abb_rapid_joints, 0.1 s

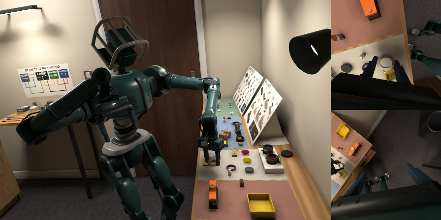R joints 101 74 -64 127 -80 109 -118, 355 -309 362, 28 -4 -96, -14 -99 0, 110. L joints 82 22 -101 87 -97 76 158, 476 70 68, 0 0 -100, -100 -3 0, 46. Torso joints 439. Base. Camera 1055 -800 723, -65 68 -34, 75 65 -14
T_ROB_R: MoveAbsJ [101.1,73.9,-64.4,127.4,-79.7,109.1,-118.0], vmax, fine, tool0;
T_ROB_R: g_MoveTo 110.0;
T_ROB_L: MoveAbsJ [82.5,22.3,-101.2,87.3,-96.7,75.6,158.2], vmax, fine, tool0;
T_ROB_L: g_MoveTo 46.2;
Set_torso [439.5];
Set_base [0.0,0.0,0.0];

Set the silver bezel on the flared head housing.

T_ROB_R: MoveAbsJ [101.1,73.9,-64.4,127.4,-79.7,109.1,-117.9], vmax, fine, tool0;
T_ROB_L: MoveAbsJ [85.7,30.5,-99.6,94.6,-94.4,78.9,163.6], vmax, fine, tool0;
T_ROB_L: g_MoveTo 40.5;
Set_base [0.1,0.3,0.0];
